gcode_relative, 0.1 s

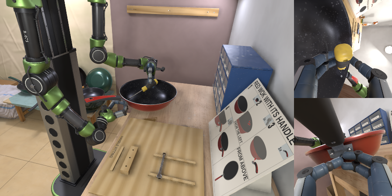R 292 23 929, 55 76 34, 84 -52 -19, 0, tips 0 -8 129, 12 8 131, -12 3 128. L 387 154 1000, 30 -85 -44, 3 -45 89, 25, tips 0 21 144, 12 -21 145, -12 -21 146. Base. Camera 679 -742 1439, -29 82 -49, 94 34 2

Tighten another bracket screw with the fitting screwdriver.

T2 G91 G1 X0.2 Y-0.4 Z0.6 A2.0 B2.7 C1.1 S10.1
